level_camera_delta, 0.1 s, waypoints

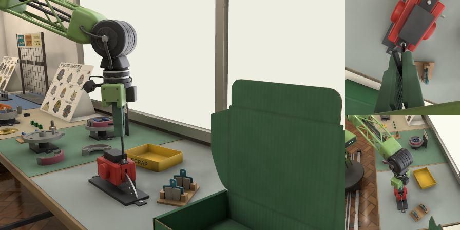R -136 243 859, 0 100 0, 11 0 99, 4. Base. Camera 395, 0 21 98, 100 2 0

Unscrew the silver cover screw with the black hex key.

R501500497500443500496 B500500500
